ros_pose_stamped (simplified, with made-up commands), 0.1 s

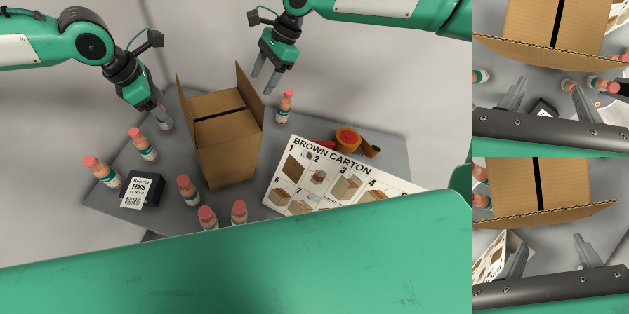R 587 -168 373, -6 34 -94, 98 22 1, 70. L 521 101 374, 7 -34 -94, -98 -20 0, 70. Base. Head -10 58. Camera 124 -12 748, 51 -9 -85, -17 -99 0
right_pose: {position: {x: 0.5871, y: -0.1679, z: 0.3727}, orientation: {x: -0.615, y: -0.768, z: -0.115, w: 0.133}}
right_gripper: {position: 0.0695}
left_pose: {position: {x: 0.5209, y: 0.1005, z: 0.3736}, orientation: {x: 0.762, y: -0.623, z: 0.138, w: 0.113}}
left_gripper: {position: 0.0698}
base: {forward: 0.0000, left: 0.0000, turn_left: 0.000}
head: {pan: -0.173, tilt: 1.018}

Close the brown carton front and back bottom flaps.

right_pose: {position: {x: 0.5803, y: -0.1544, z: 0.3729}, orientation: {x: -0.622, y: -0.763, z: -0.116, w: 0.132}}
left_pose: {position: {x: 0.5239, y: 0.0879, z: 0.3739}, orientation: {x: 0.757, y: -0.630, z: 0.135, w: 0.111}}
base: {forward: 0.0001, left: -0.0001, turn_left: 0.000}
